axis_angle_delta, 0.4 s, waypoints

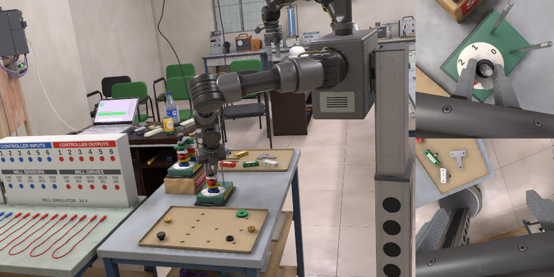R 469 -425 488, 0 0 -100, 0 -100 0, 110. L 546 211 124, 28 -34 -90, -77 -63 0, 24. Base. Camera -280 1692 746, 47 -84 -27, -88 -45 -12

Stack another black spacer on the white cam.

right position: 0.0 0.0 0.0
left position: 0.0 0.0 0.0; rotation: -0.13 0.99 0.09 0.5; gripper: 3.6
base: 0.0 0.0 0.1
